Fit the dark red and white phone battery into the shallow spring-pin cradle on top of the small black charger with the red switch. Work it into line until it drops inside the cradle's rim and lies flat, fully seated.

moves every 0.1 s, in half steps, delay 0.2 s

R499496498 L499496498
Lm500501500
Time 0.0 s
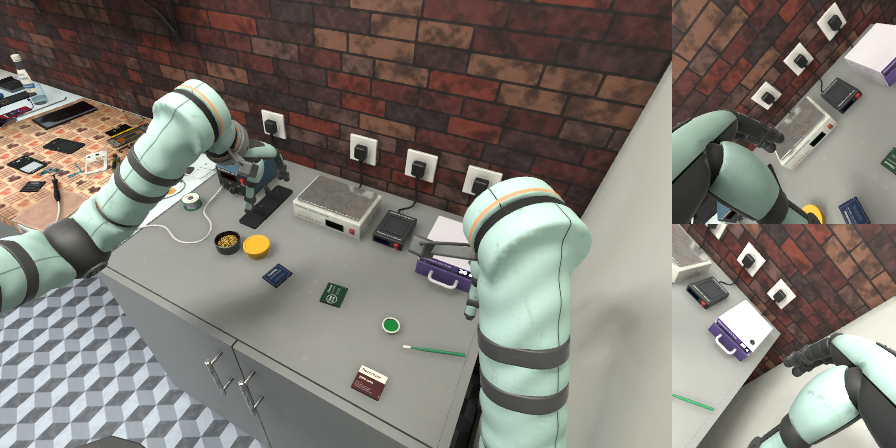C543 R546597325500600500550500586081t513490603i518589604m503590605e537611261 L471600379500600500450500413081t513510603i518411604m503411605e402602349

Li498500500m500516499
Li497500500m500537488
Li496500500m501547468
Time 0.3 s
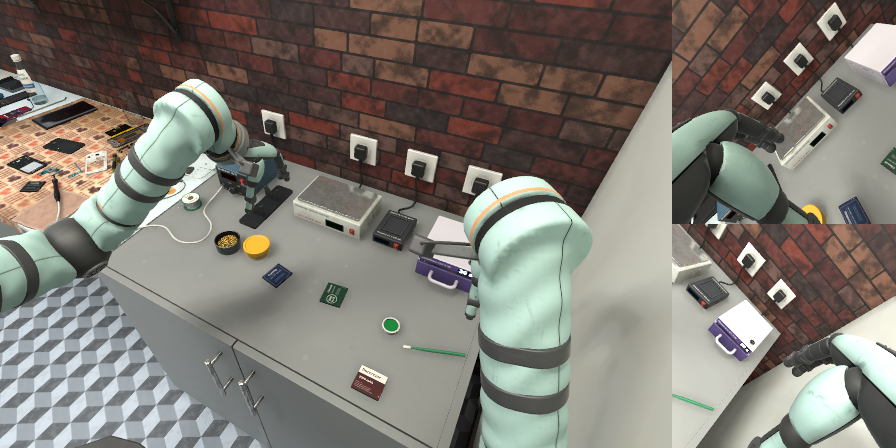C543 R546597325500600500550501587081t513490603i518589604m503590605e537611261 L471600379500600500450500413081t513510603i518411604m503411605e402602349

Li497500500m502536463
Lm501516473
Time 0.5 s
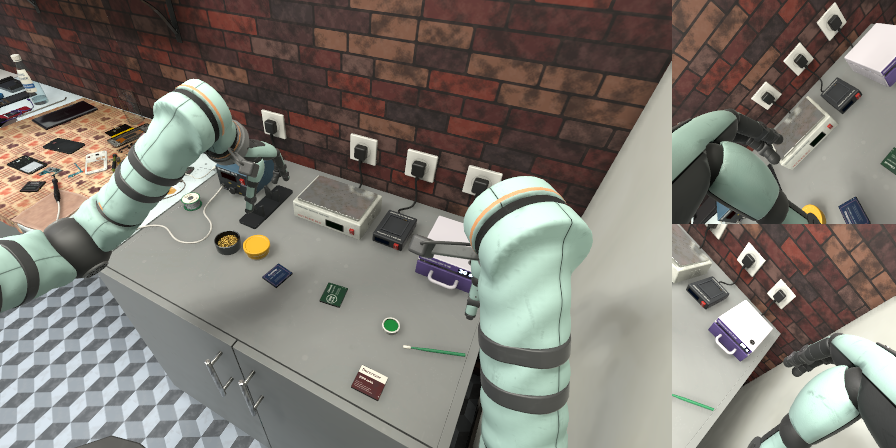C543 R546597325500600500550501587081t513490603i518589604m503590605e537611261 L471600379500600500450500413073t513510603i516411604m503438599e402602349

Li499500500
Lm500502494
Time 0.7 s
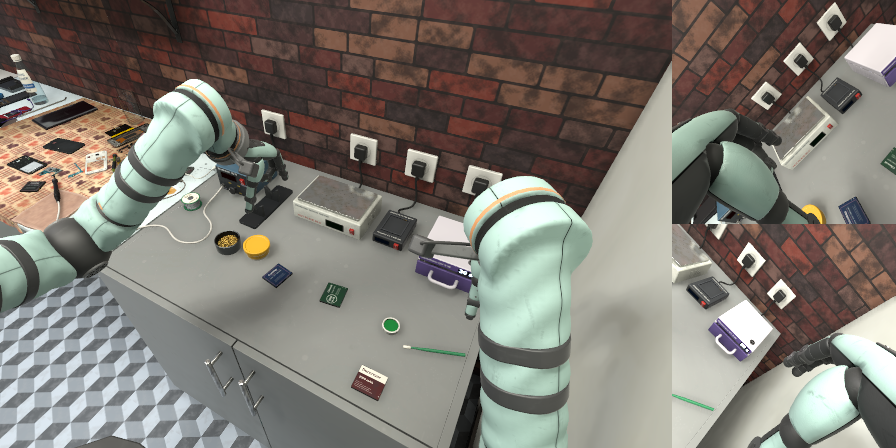C543 R546597325500600500550501587081t513490603i518589604m503590605e537611261 L471600379500600500450500413062t513510603i514411604m505461573e402602349

Li500501500m500501495
R498496501502500499500 L501502493499504498500t500494501i500506501
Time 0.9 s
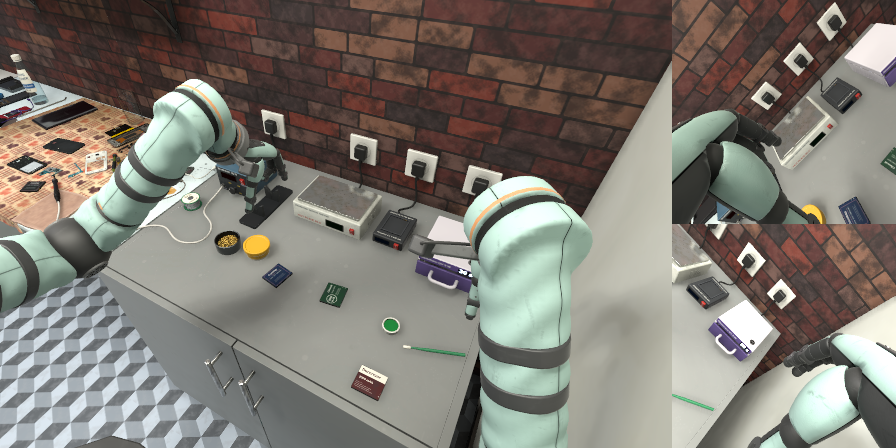C543 R546597325500600500550501587081t513490603i518589604m503590605e537611261 L471600379500600500450500413061t513511603i513411604m505463566e402602349

R501494506504500498500 L507508487498508496500t500491500i500511497
R507492512505500497500 L516520475497516495500t500491498i500508497
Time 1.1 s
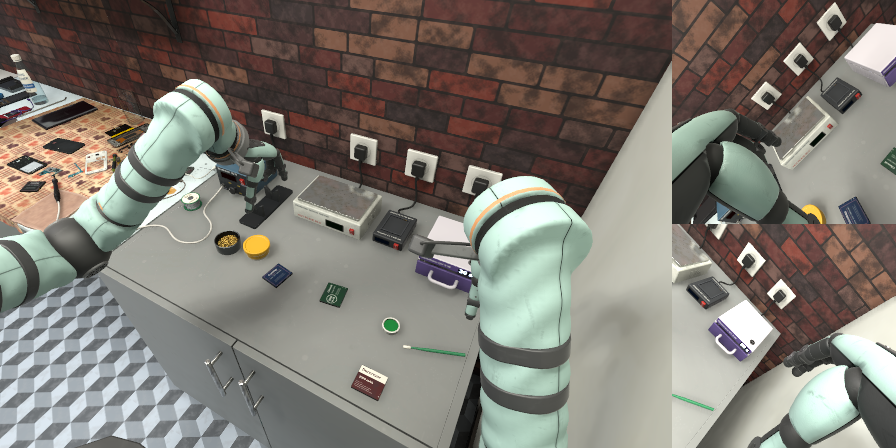C543 R546597326500600500550500587081t513490603i518589604m503590605e537611261 L471600379500600500450500414060t513510603i513412604m505464563e402602349

R510490519506500494500 L529534462496528493500t500494496i500506494
R514488526510500493500 L540546451494536494500t500495494
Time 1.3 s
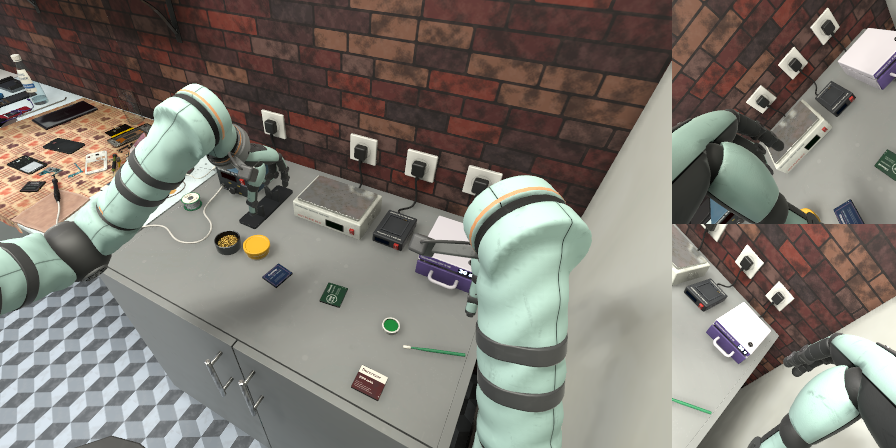C543 R546597327500600501550499587081t513490603i518589604m503590605e536612262 L472601377501600499446500416049t513504604i513421604m505464562e402603348

R520484533512500493500 L548552442494542494500t500494500i500504500
R523482538514500492500e459500538 L553556438494546494500t500486499i500514498m501500498
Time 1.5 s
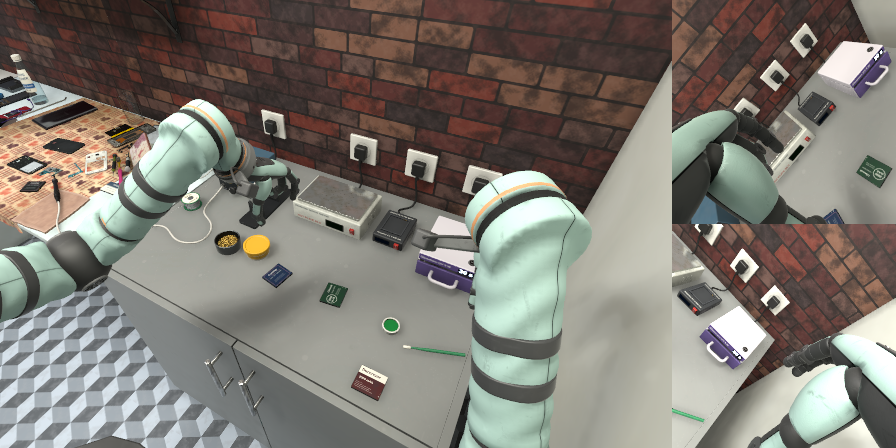C543 R548596330503600504550495587081t513490603i518589604m503590605e534612264 L476606372504600497436500423043t513500601i513424600m505464562e401606346

R523478542515500490500e461496537 L553558438495546496500t500497499i500503500m501500500
R525476546517500489500e463494536 L551560438495546496500t499503496i499496498m500500501
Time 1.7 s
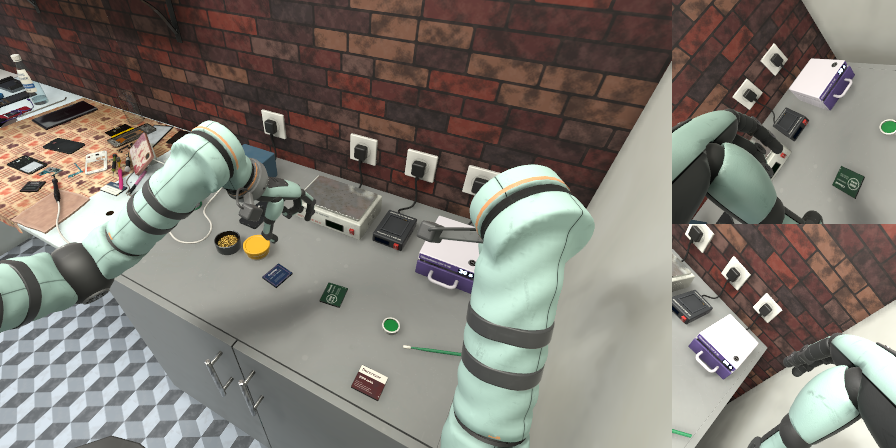C543 R551594334505599509550490586081t513490603i518589604m503590605e529613268 L482613366505600494424500435039t513496600i513426600m505464562e402610343

R527474547519500490500e463490533 L551562438493548495500t500507497
R526474548519500490500e469488530 L552564440492550498500i500495499
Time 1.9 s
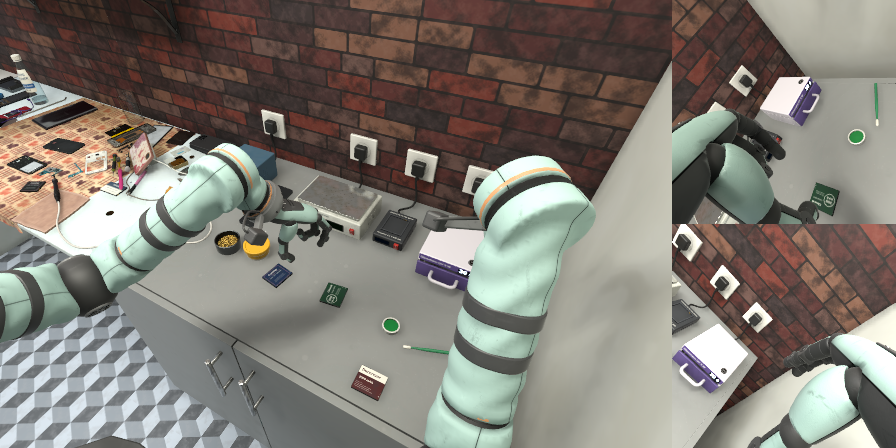C543 R554592339508599514549483586081t513490603i518589604m503590605e526612272 L488620359505600492414500449031t513491600i513431599m506464561e404613340

R525472546518502488500e474486528 L549566444492552498500t500502500
R525472543518502488500e479484525 L548570445494554497500e526496493
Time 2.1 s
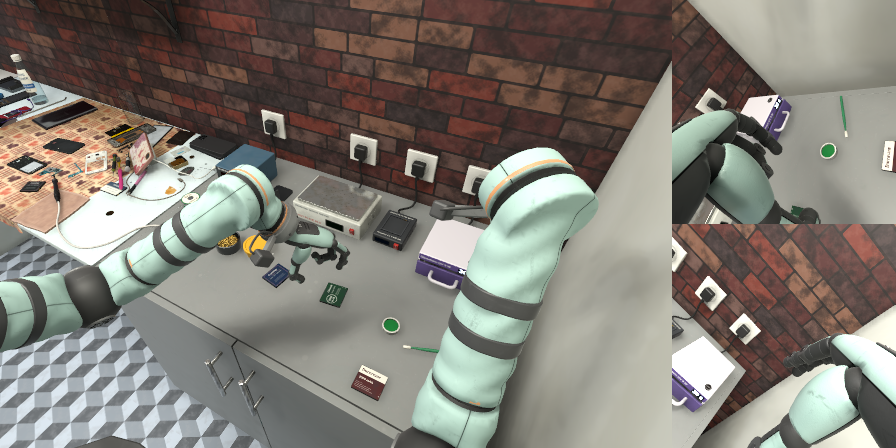C543 R557590345511597521548476584081t513490603i518589604m503590605e522611276 L494627352504599488406500466039t513496597i512425598m505464562e406616337

R525472541518500488500e482484521 L546574446494556497500e530480504
R521474539517500489500e487484518 L541574450493556499500e541468508
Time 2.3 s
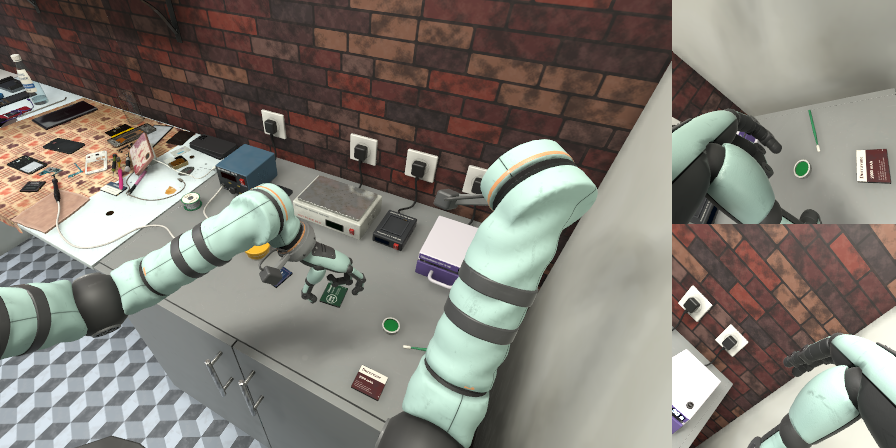C543 R560587350516595527547468582081t513490603i518589604m503590605e519609279 L500635346502599485401499486040t513497597i513425598m505464563e409618334

R519474535516500491500 L540572456492556502500e561468495
R515476528514500492500 L536564462492550502500e574474476
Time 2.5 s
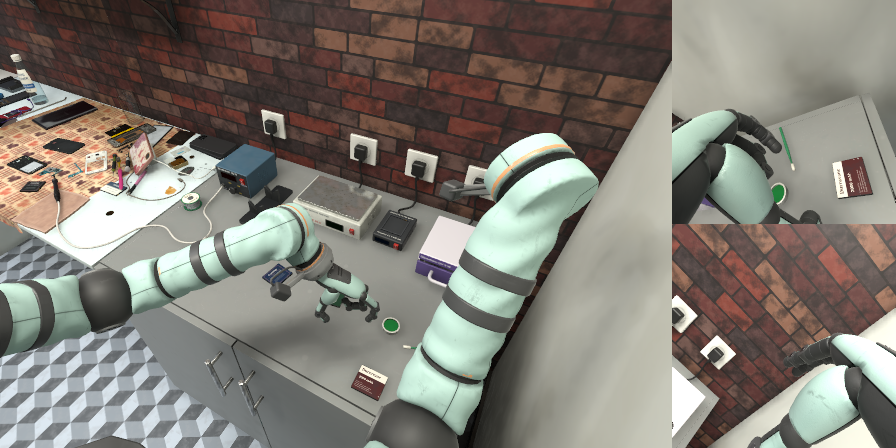C543 R563584355519592533546461580081t513490603i518589604m503590605e518607281 L505644340498598482400500508040t513497598i513424598m505464563e412616335

R514480522512500493500 L529552466494540501500e573474467
R510484515509500495500 L520534473494530501500e564470470
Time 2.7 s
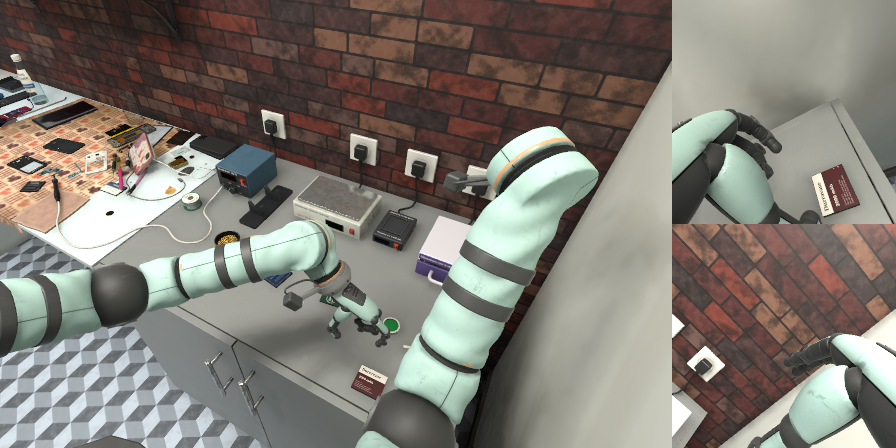C543 R565582360522590538545456578081t513490603i518589604m503590605e517605283 L509652336493598480404499529040t513497598i513424598m505464563e419612334

R505486509504500495500 L511520483494518501500e550468480
R500490504503500496500 L504510491498510501500e531478490
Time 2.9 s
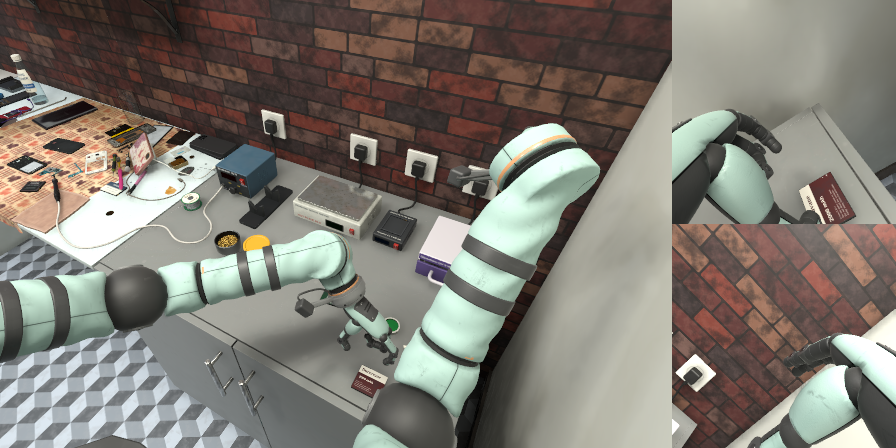C543 R567580362523588542544452576081t513490603i518589604m503590605e516604284 L513658332490597478409500542040t513497598i513424598m505464563e427609331

L498500496500504500500
hold
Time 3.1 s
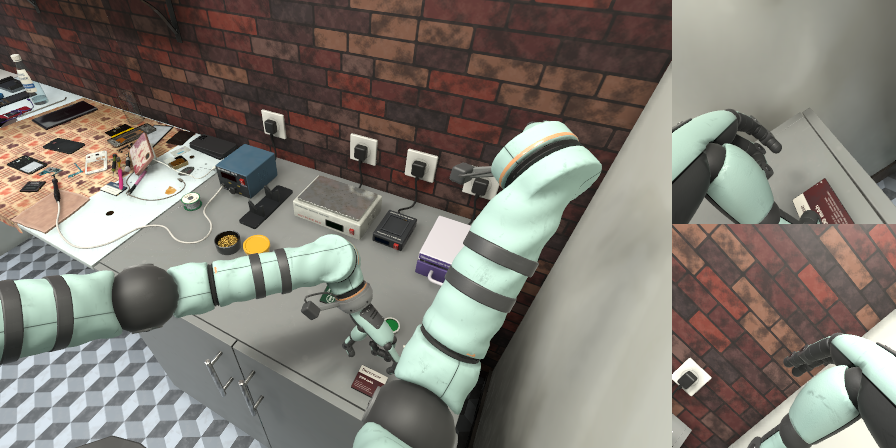C543 R568579363525587543543451576081t513490603i518589604m503590605e516603284 L514660331488597477412500547040t513497598i513424598m505464563e432606328

hold
L497496499
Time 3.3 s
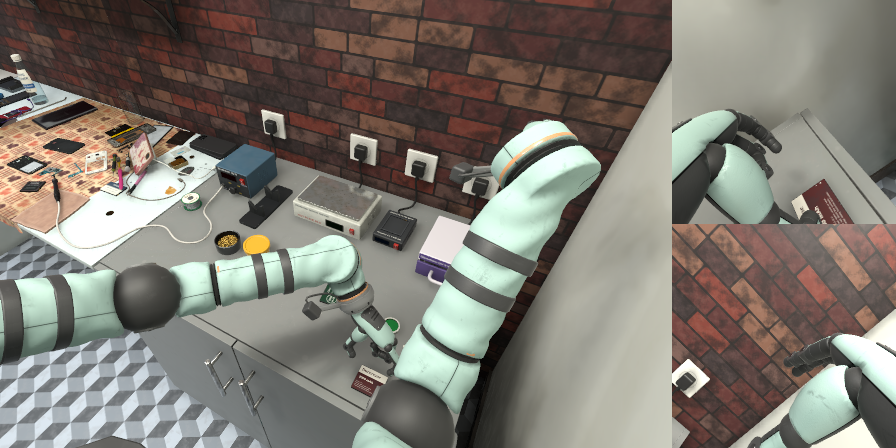C543 R568579363525587543543450575081t513490603i518589604m503590605e516603285 L514660330488597477412500548040t513497598i513424598m505464563e433605328

hold
hold
R495494496
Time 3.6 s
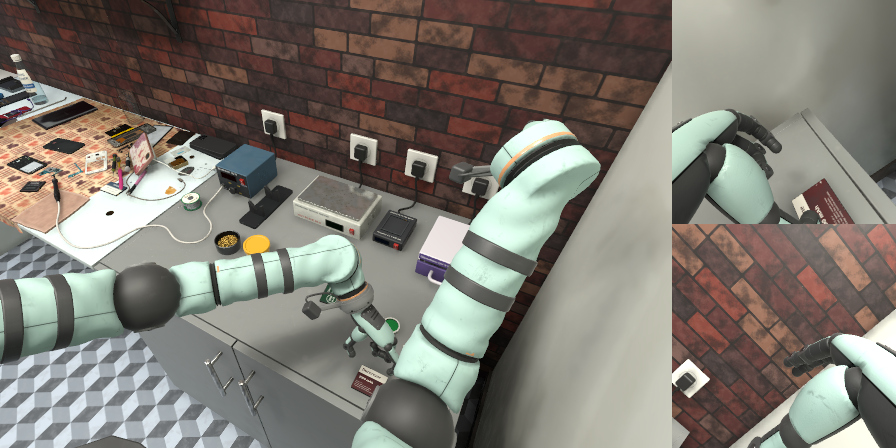C543 R568579363525587543543450575081t513490603i518589604m503590605e516603285 L514660331488597477412500548040t513497598i513424598m505464563e433605328

hold
hold
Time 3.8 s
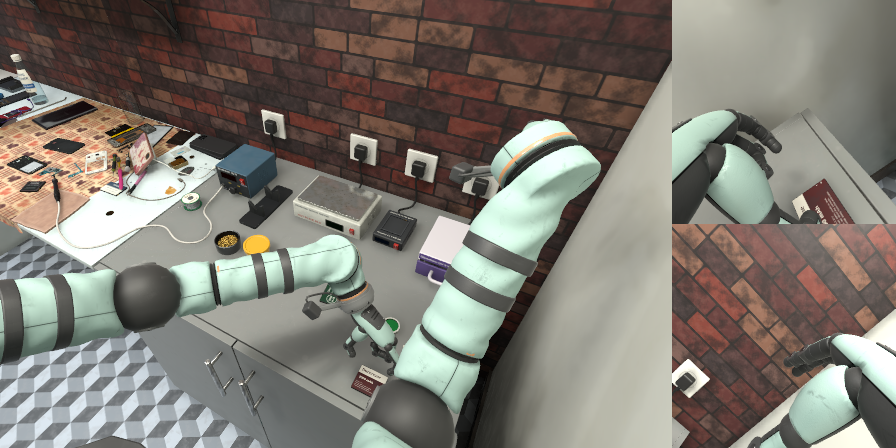C543 R568579363525587543543450575081t513490603i518589604m503590605e516603284 L514660331488597477412500548040t513497598i513424598m505464563e433605328

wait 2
Le500482513
Le501472522
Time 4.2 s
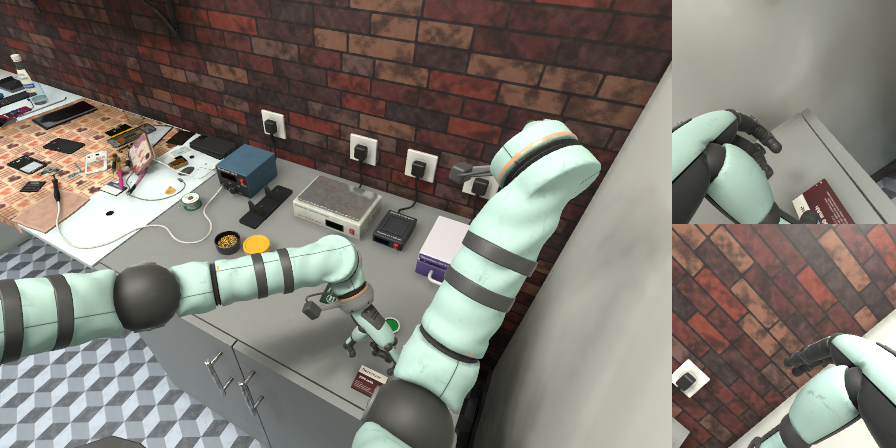C543 R568579363525587543543450575081t513490603i518589604m503590605e516603284 L514660331488597477412500548040t513497598i513424598m505464563e433605328

Le502470521
Le504470520
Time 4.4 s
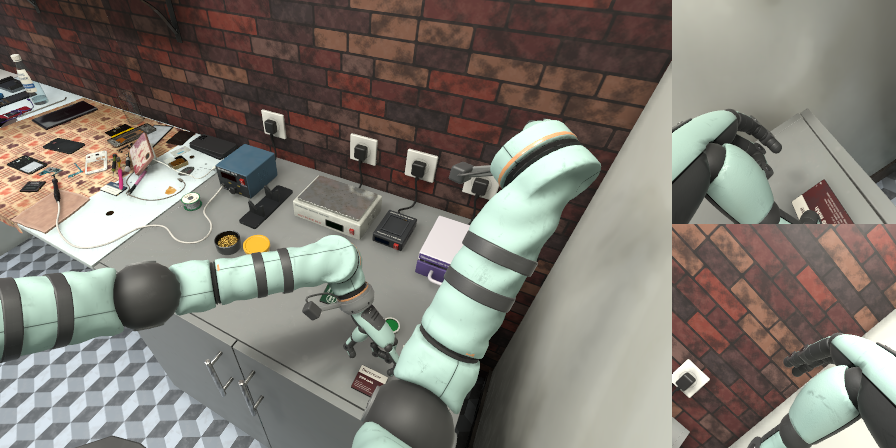C543 R568579363525587543543450575081t513490603i518589604m503590605e516603284 L514660330488597477412500548040t513497598i513424598m505464563e433604329

Le507470517
Le508470511
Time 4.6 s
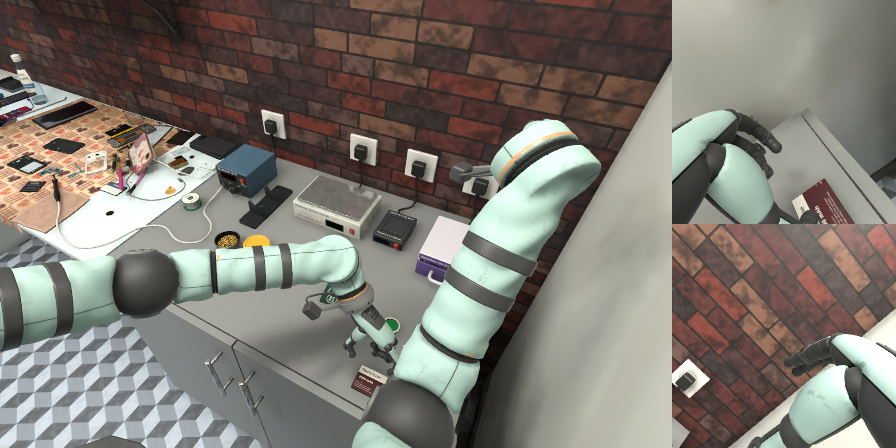C543 R568579363525587543543450575081t513490603i518589604m503590605e516603284 L514660331488597477412500548040t513497598i513424598m505464563e433601332

Le509472509
hold
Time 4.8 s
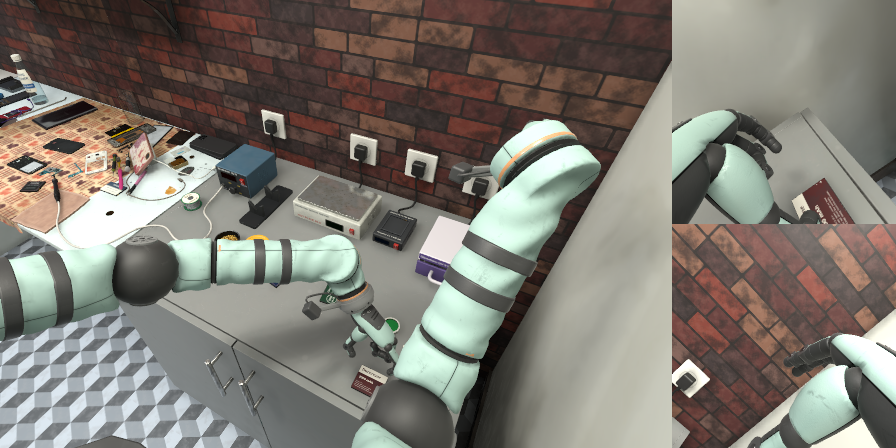C543 R567579363525587543543450575081t513490603i518589604m503590605e516603284 L514660331488597477412500548040t513497598i513424598m505464563e433597334

hold
hold
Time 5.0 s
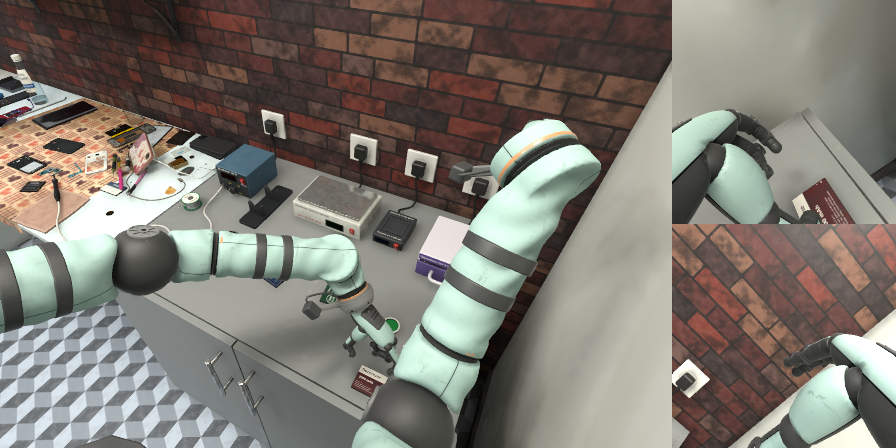C543 R568579363525587543543450575081t513490603i518589604m503590605e516603284 L514660331488597477412500548040t513497598i513424598m505464563e434594336

hold
hold
R496494497
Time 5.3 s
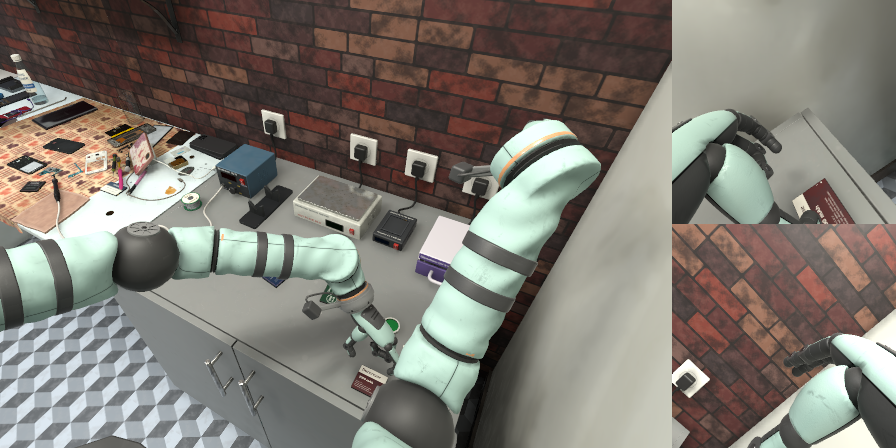C543 R568579363525587543543450575081t513490603i518589604m503590605e516603284 L514660331488597477412500548040t513497598i513424598m505464563e434594336

Re503502505 Le499502507
hold
Re507508508 Le496508514
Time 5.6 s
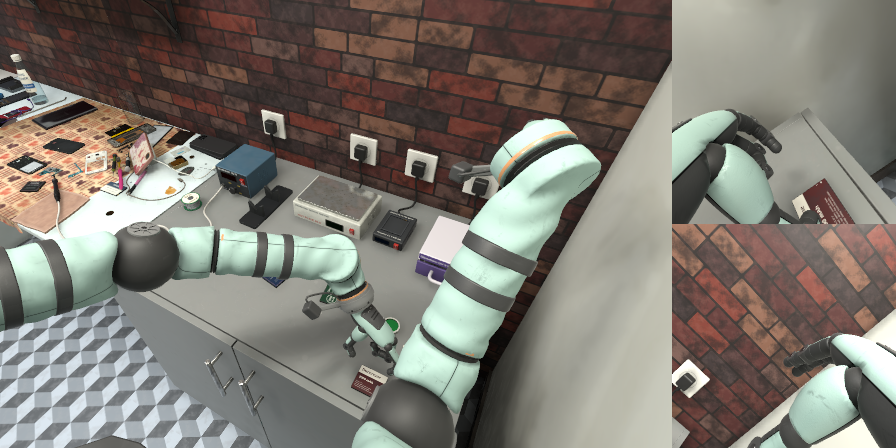C543 R567579363525587543543450575081t513490603i518589604m503590605e516603284 L514660331488597477412500548040t513497598i513424598m505464563e434594336

R497494499e509508509 L497494499e493508517
Re510512510 Le494512519
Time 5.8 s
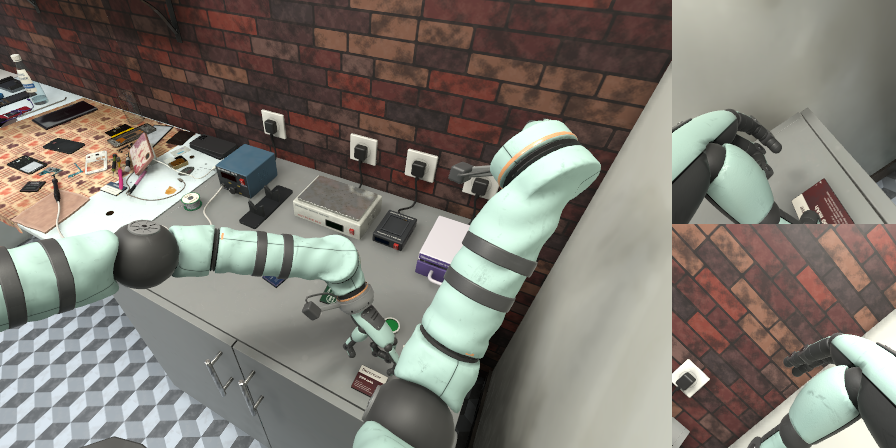C543 R567579363525587543543450575081t513490603i518589604m503590605e517604285 L514660331488597477412500548040t513497598i513424598m505464563e433594337

Re510510510 L497492499e494510519
Re513512511 Le495512521
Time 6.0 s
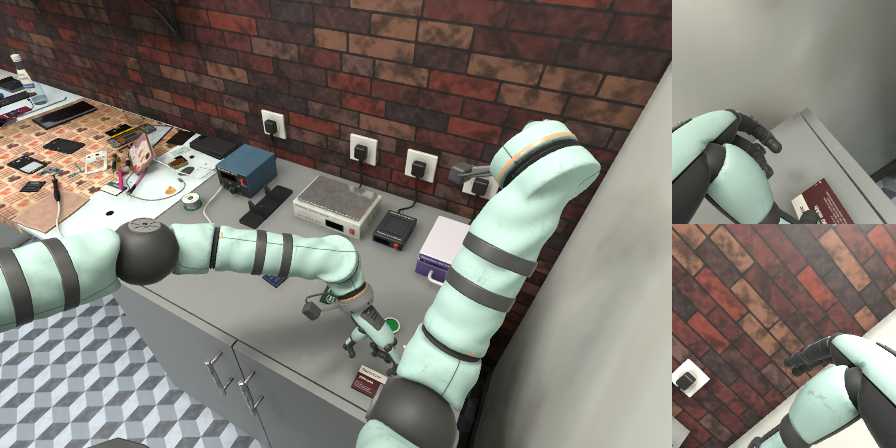C543 R567579363525587543543450575081t513490603i518589604m503590605e518605286 L514660331488597477412500548040t513497598i513424598m505464563e432595340

R496492497e514512513 Le496512522
Re515514515 Le496514522
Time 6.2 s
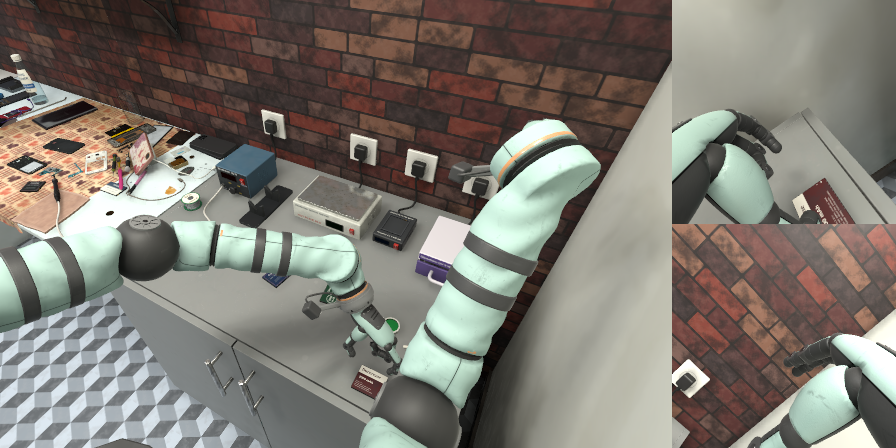C543 R567579363525587543543450575081t513490603i518589604m503590605e519606287 L514660331488597477412500548040t513497598i513424598m505464563e432596342

Re515514515 Le497514524
Re517516516 Le497514524
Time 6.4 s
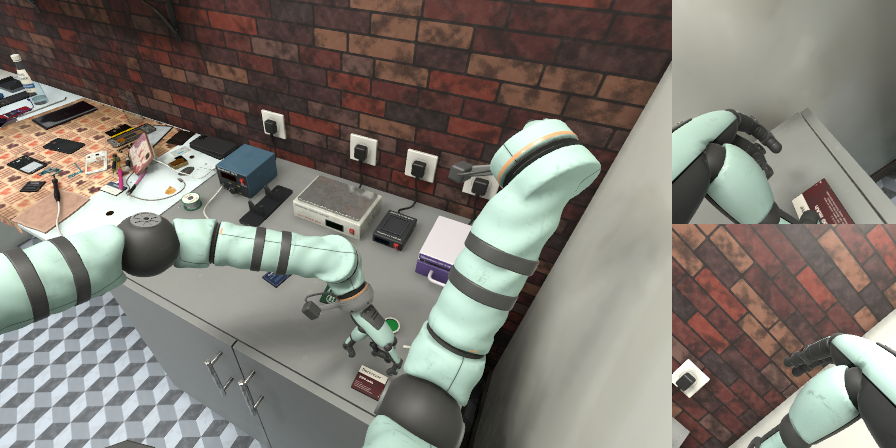C543 R567579363525587543543450575081t513490603i518589604m503590605e520608288 L514660331488597477412500548040t513497598i513424598m505464563e431597345

Re518516517 L497494499e496516527
Re519516519 Le498518526
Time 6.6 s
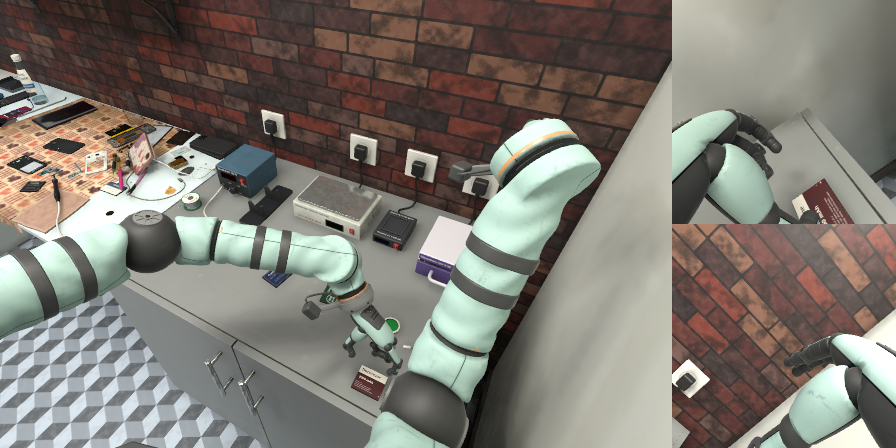C543 R567579363525587543543450575081t513490603i518589604m503590605e522610290 L514660331488597477412500548040t513497598i513424598m505464563e430599348

Re521516518 Le498518526
Re521516518 Le500518525
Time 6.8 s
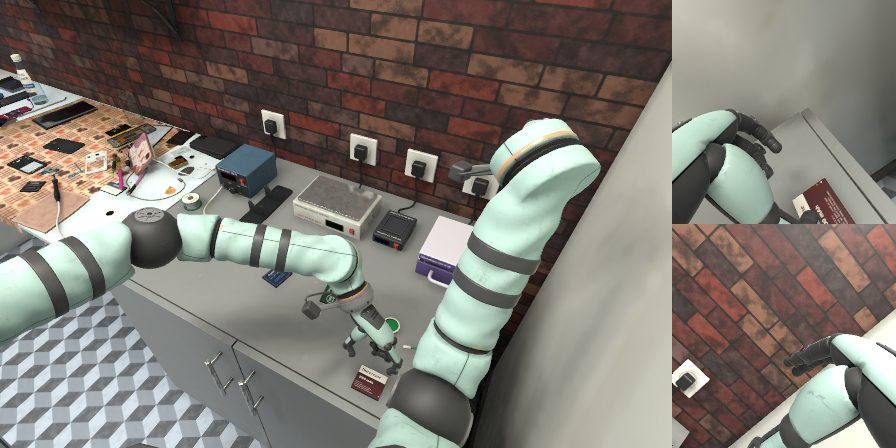C543 R567579363525587543543450575081t513490603i518589604m503590605e524612292 L514660331488597477412500548040t513497598i513424598m505464563e429600351

R498494496e521514518 Le500518525
Re521514518 Le502520524
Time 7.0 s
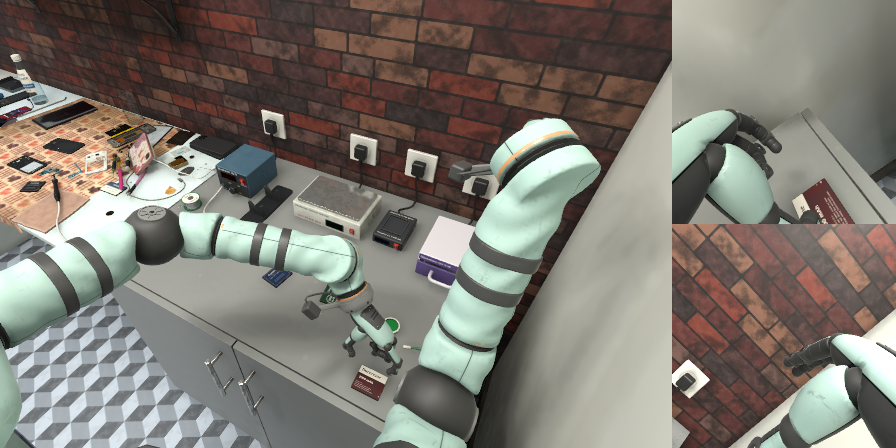C543 R567579363525587543543450575081t513490603i518589604m503590605e527613294 L514660331488597477412500548040t513497598i513424598m505464563e429602354

R496494497e519514519 L499494498e502520524
Re519514519 Le502520524
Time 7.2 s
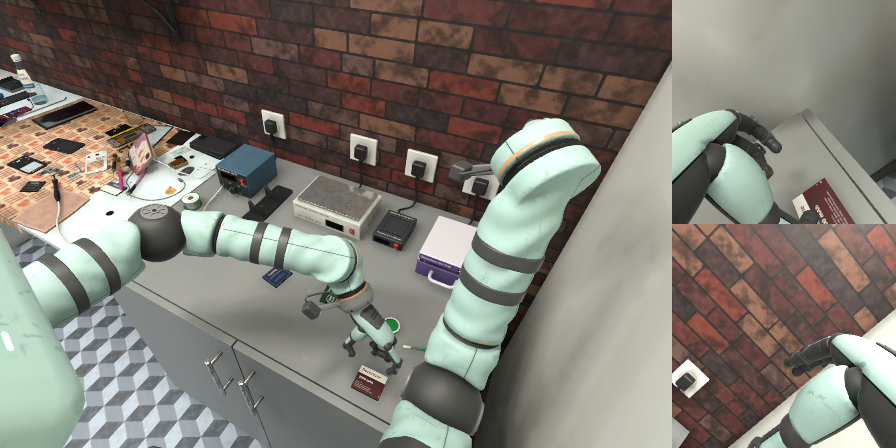C543 R567578363525587543543450575081t513490603i518589604m503590605e529615296 L514660331488597477412500548040t513497598i513424598m505464563e428603357

Re519512519 Le503522523
Re519512519 Le502522521
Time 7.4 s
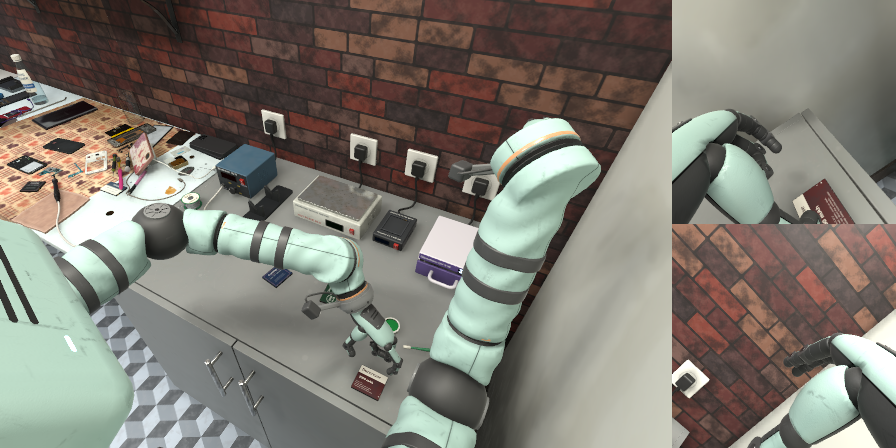C543 R567578363525587543543450575081t513490603i518589604m503590605e532617298 L514659331488597477412500548040t513497598i513424598m505464563e428605360

Re519512519 Le502522521
Re519512519 Le504522520
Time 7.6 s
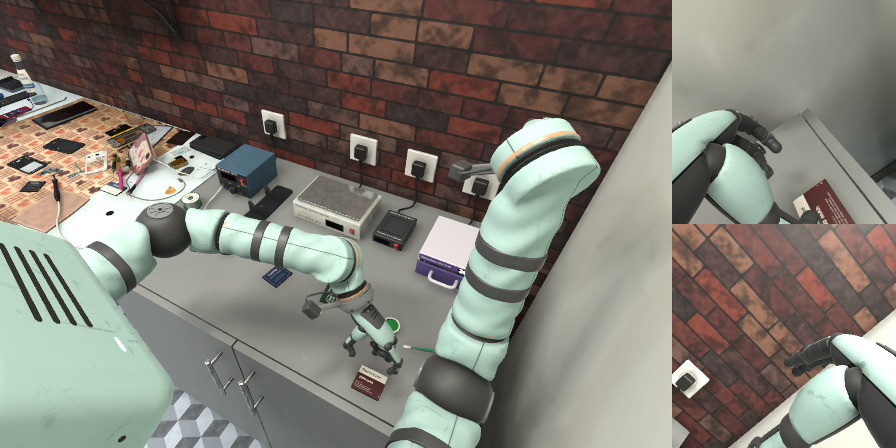C543 R567578363525587543543450575081t513490603i518589604m503590605e534618300 L514659331488597477412500548040t513497598i513424598m505464563e428607363

R496494497502500499500e518510517 Le504522520
Re518510517 Le506524520
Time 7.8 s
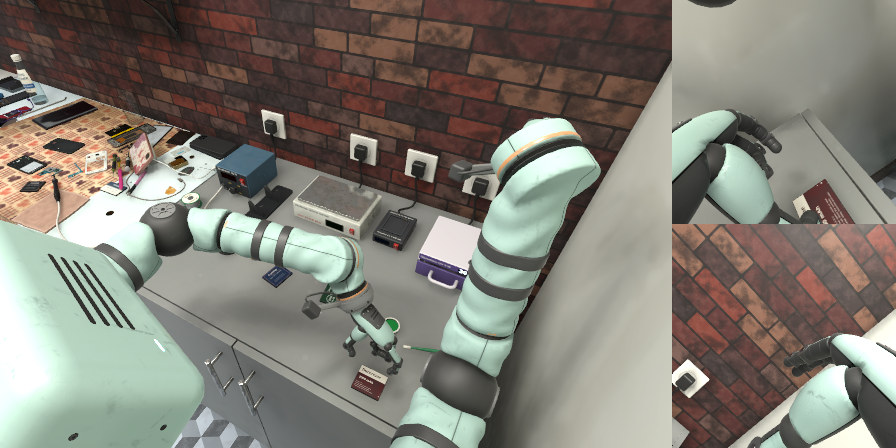C543 R567578363525587543543450575081t513490603i518589604m503590605e537619302 L514659331488597477412500548040t513497598i513424598m505464563e428609366

R498496496e518510517 Le506526520
Re516508517 Le506526520
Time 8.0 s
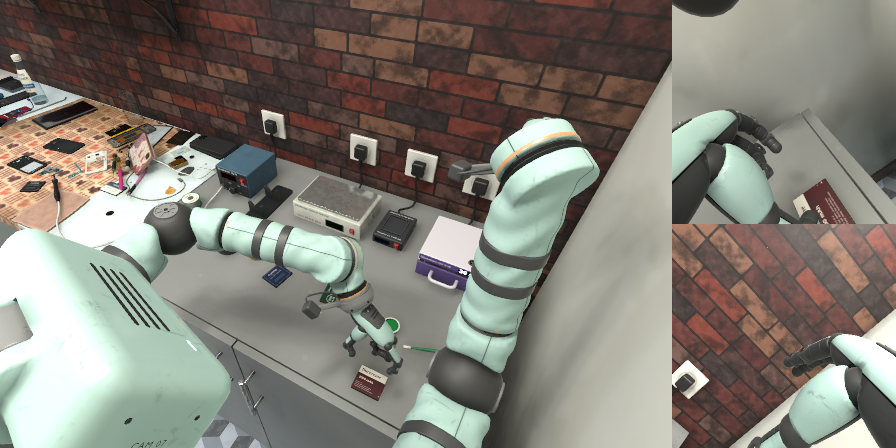C543 R567578363525586543543450575081t513490603i518589604m503590605e539620304 L514659331488597477412500548040t513497598i513424598m505464563e429611368

Re513508516 Le507524517
Re513508516 Le507526517
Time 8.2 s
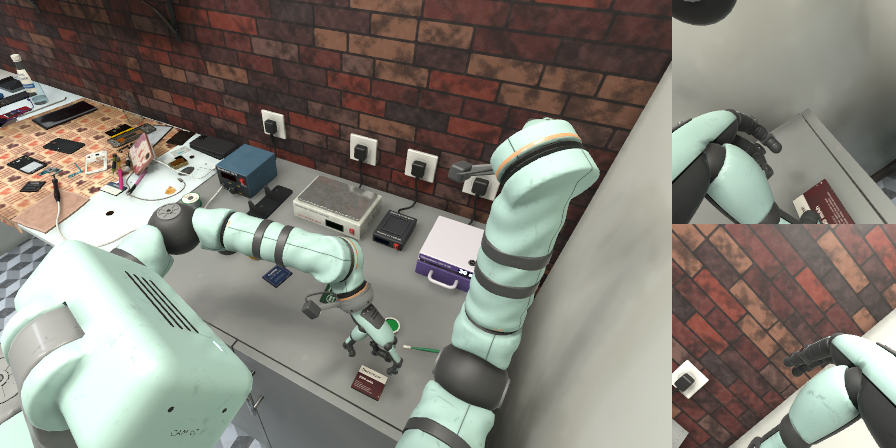C543 R567578363525587543543450575081t513490603i518589604m503590605e542621305 L514659331488597477412500548040t513497598i513424598m505464563e429613370

Re513508516 L496498497e508528519
R496498497e512508514 Le508530519
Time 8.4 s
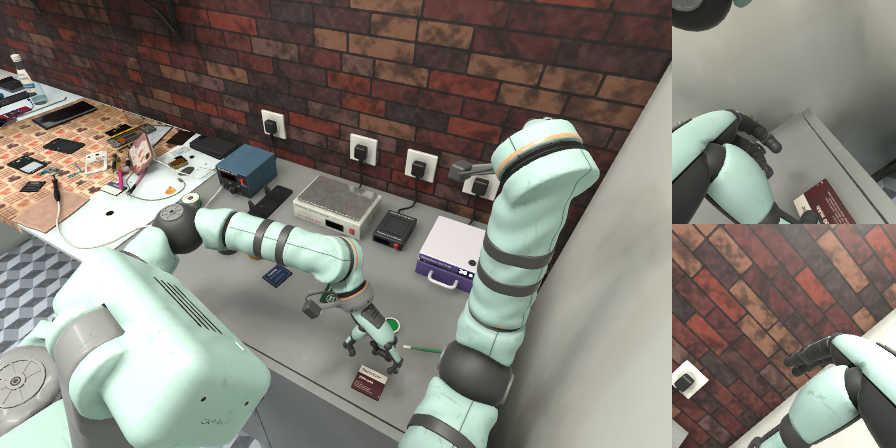C543 R567578363525586543543450575081t513490603i518589604m503590605e544621307 L514659331488597477412500548040t513497598i513424598m505464563e429615372

Re509508513 Le509530516
R498496496e507506512 Le510528515
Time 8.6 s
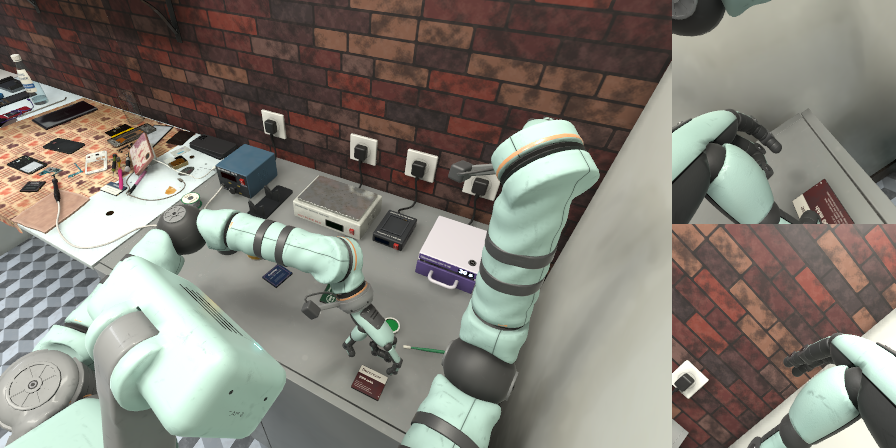C543 R567578363525587543543450575081t513490603i518589604m503590605e546622308 L514659331488597477412500548040t513497598i513424598m505464563e430618374

Re504508512 L498498496e509526513
R496498497e499508512 Le508524511
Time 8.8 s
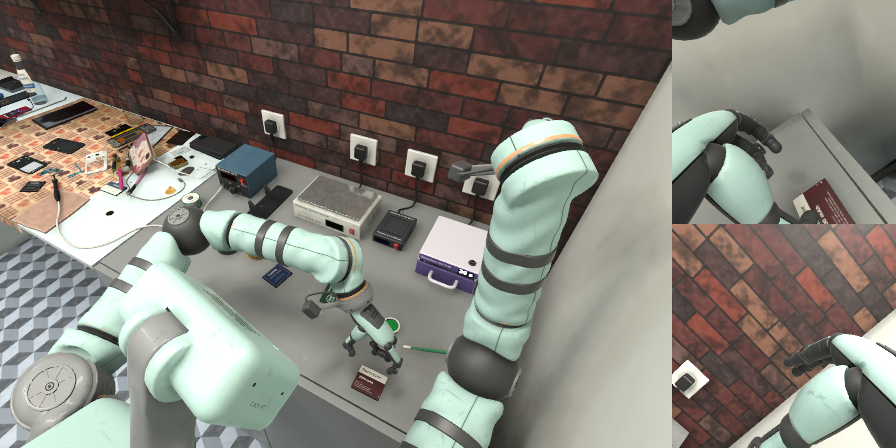C543 R567578363525587543543450575081t513490603i518589604m503590605e547622309 L514659331488597477412500548040t513497598i513424598m505464563e430621376

Re499508510 Le507522510
R497500499500500500500e499510510 L497500499e507522508
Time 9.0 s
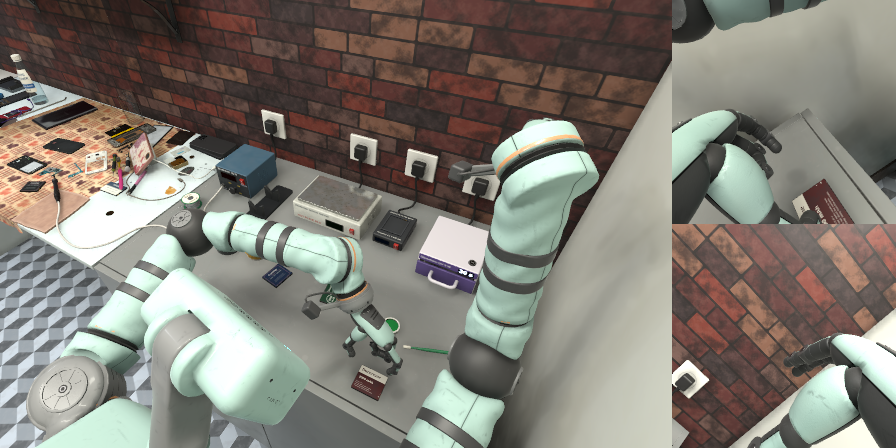C543 R567578363525587543543450575081t513490603i518589604m503590605e548622310 L514659331488597477412500548040t513497598i513424598m505464563e431623378

Re498508508 Le507520508
hold
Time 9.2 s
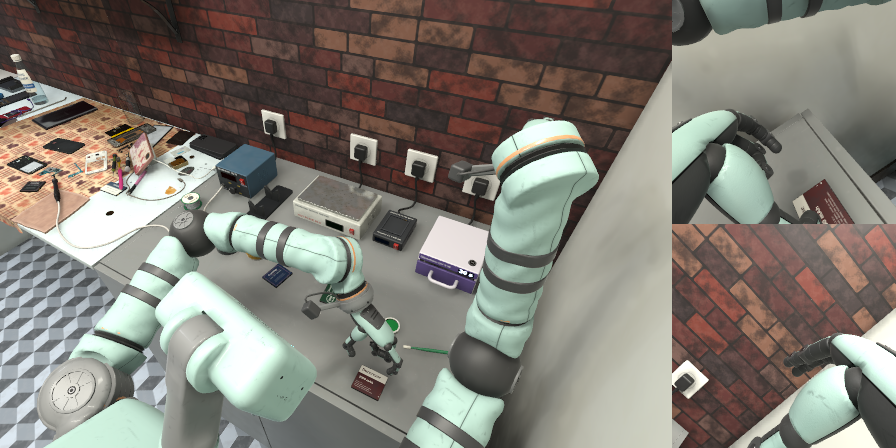C543 R567578363525586543543450575081t513490603i518589604m503590605e548622310 L514659330488597477412500548040t513497598i513424598m505464563e432625379

R499502498e498510508 Le506518506
hold
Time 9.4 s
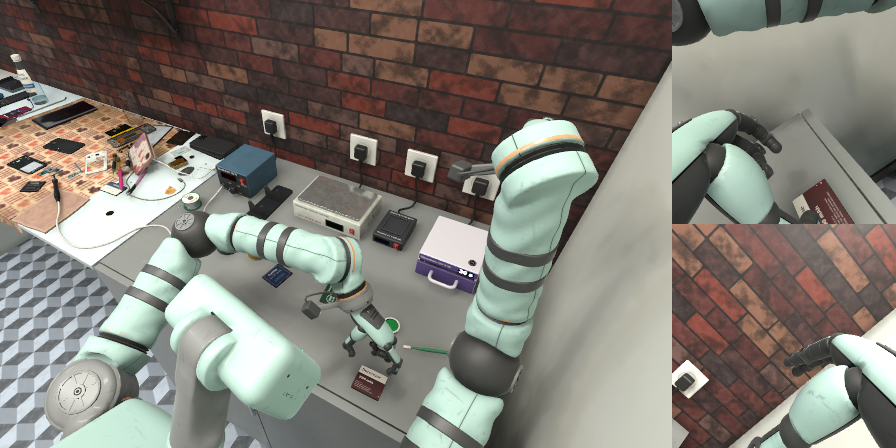C543 R567578363525587543543450575081t513490603i518589604m503590605e548622311 L514660331488597477412500548040t513497598i513424598m505464563e432626379

R498504501
hold
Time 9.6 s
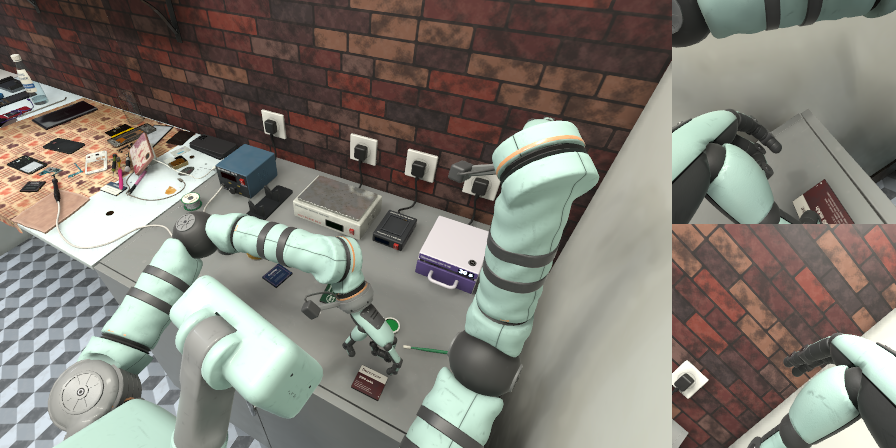C543 R567579363525587543543450575081t513490603i518589604m503590605e548622311 L514660330488597477412500548040t513497598i513424598m505464563e432627380

hold
hold
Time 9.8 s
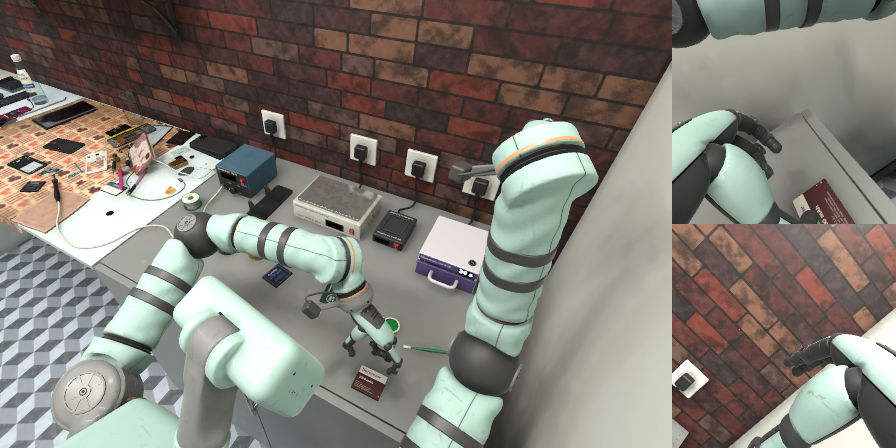C543 R567579363525586543543450575081t513490603i518589604m503590605e548622311 L514659331488597477412500548040t513497598i513424598m505464563e432627380

hold
L500508500
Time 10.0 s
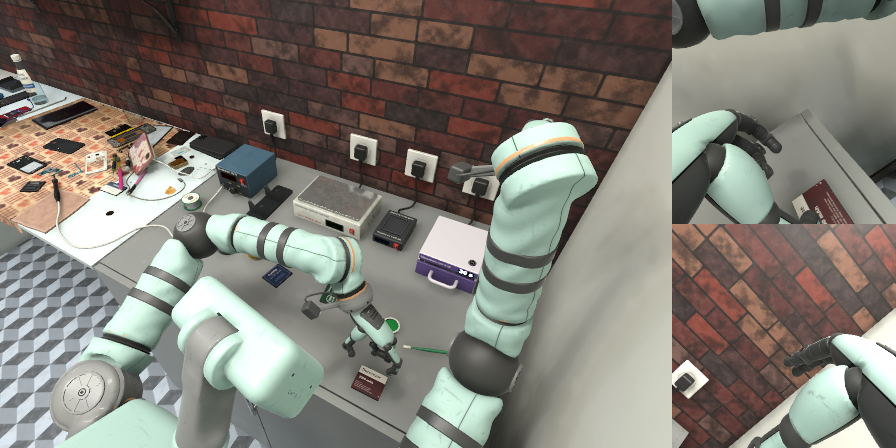C543 R567578363525586544543450575081t513490603i518589604m503590605e548622311 L514659330488597477412500548040t513497598i513424598m505464563e432627380

L499518498
L496530497
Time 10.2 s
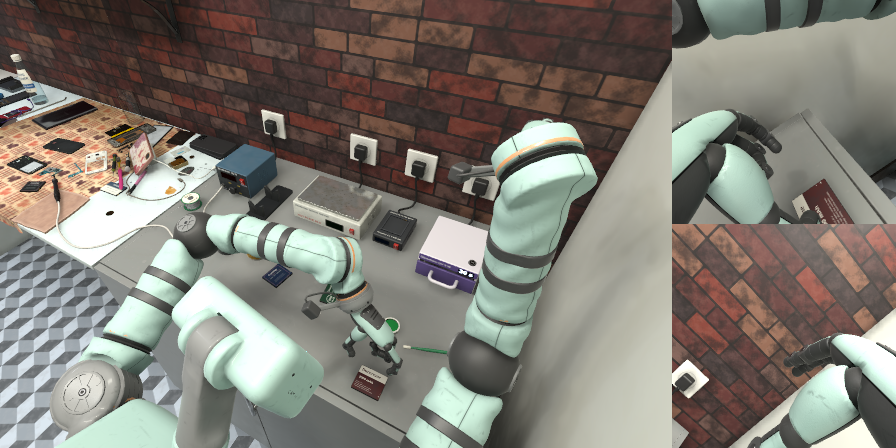C543 R567579363525586543543450575081t513490603i518589604m503590605e548623311 L514660331488597477412500548040t513497598i513424598m505464563e432627380

L497540499
L499546498
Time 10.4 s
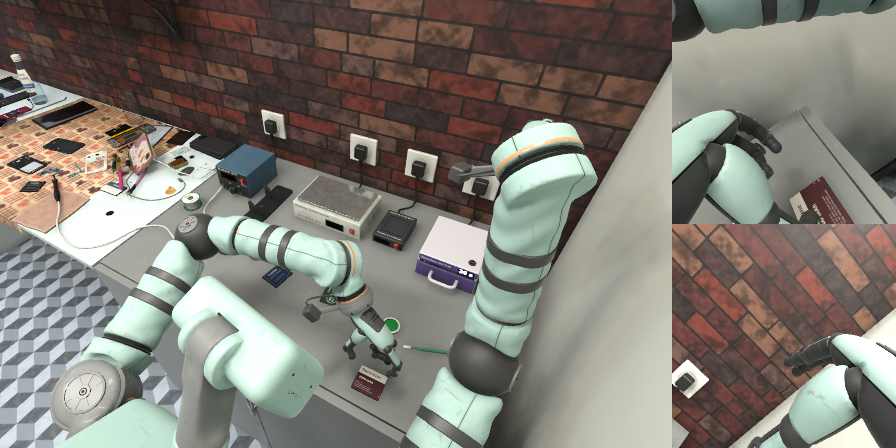C543 R567579363525586543543450575081t513490603i518589604m503590605e548623311 L514662330488597477412500548040t513497598i513424598m505464563e433628380

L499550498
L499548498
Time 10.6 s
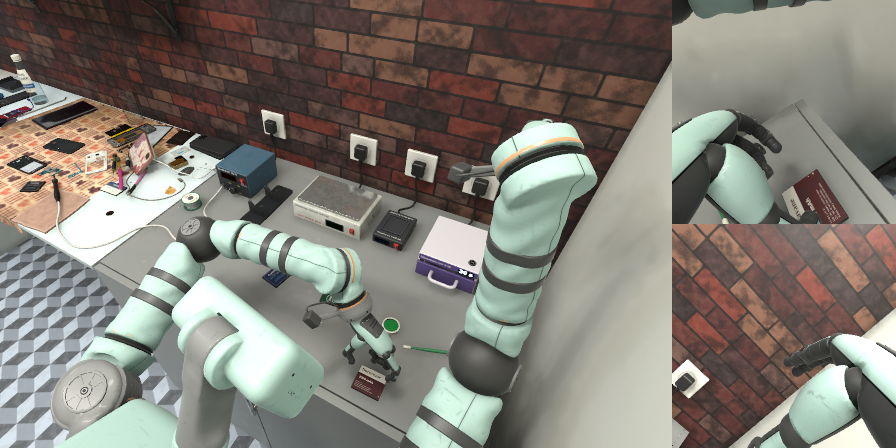C543 R567579363525586543543450575081t513490603i518589604m503590605e548623311 L514668330488597477412500548040t513497598i513424598m505464563e433631381

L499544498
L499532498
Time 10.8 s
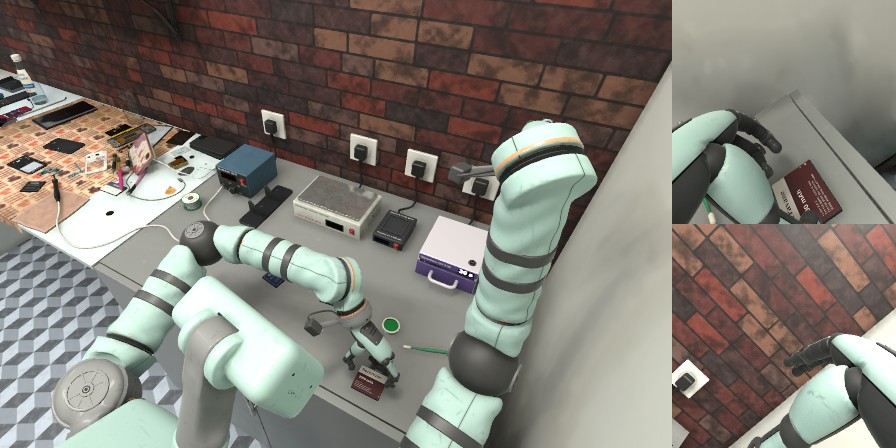C543 R567579363525587543543450575081t513490603i518589604m503590605e548623311 L514673330488597477412500548040t513497598i513424598m505464563e433634382

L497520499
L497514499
